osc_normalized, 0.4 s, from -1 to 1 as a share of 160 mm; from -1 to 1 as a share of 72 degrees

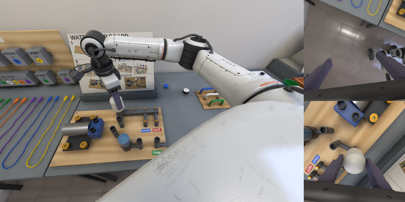R 502 -92 121, 0 0 -100, 100 1 0, 63. L 330 430 270, 0 0 -100, 0 -100 0, 128. Base. Head -34 49. Camera 134 -44 510, 54 -37 -76, -56 -83 0

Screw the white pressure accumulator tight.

[0.002, -0.001, 0.000, 0.001, -0.001, 0.714, 0.02, 0.000, 0.000, 0.000, 0.000, 0.000, 0.000, -1.00, 0.000, 0.000, 0.000, 0.000, 0.000]
